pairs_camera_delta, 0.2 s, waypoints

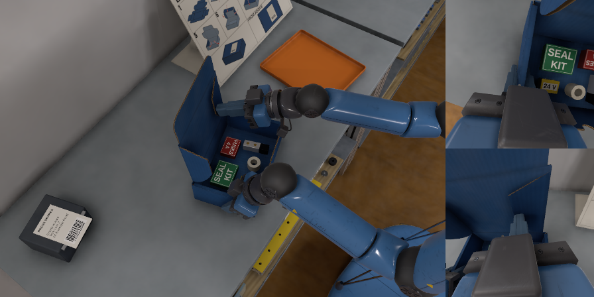R 0 -96 1086, -91 6 41, 18 -84 52, 0. L 17 138 1087, -44 33 84, 35 -80 49, 13. Base. Camera 1818, -4 -53 -85

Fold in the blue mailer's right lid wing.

R: position x=+14 y=-1 z=-7 rotation rx=+4.8 ry=+0.9 rz=-2.5 | L: position x=+0 y=+3 z=+4 rotation rx=+0.0 ry=+0.2 rz=+0.2 grip=-4 | base forward=+0 left=+0 turn_left=+0.0
